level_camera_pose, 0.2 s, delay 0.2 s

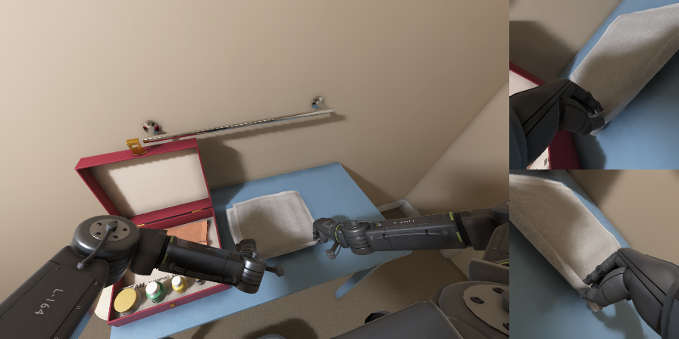R 219 680 328, -1 100 1, -44 -1 90, 0, tips 15 26 105, 22 39 105, 5 39 105, -8 36 47, -18 35 42. L -12 679 260, 0 100 1, 11 1 -99, 1, tips 13 -31 104, 20 -45 105, 5 -44 104, -8 -36 47, -18 -35 43. Base. Camera 719, 0 72 70, 100 0 0
R555670332499600501456499590000t500500500i500500500m500500500r500500500l500500500 L497670315500600501511501401001t500500500i500500500m500500500r500500500l500500500 B500500500

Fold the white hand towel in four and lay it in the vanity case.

R557674323499600500456500590000t500520493i495492496m498492495r500499501 L499674306500600500511500401000t502483494i498509496m499507496r500501500
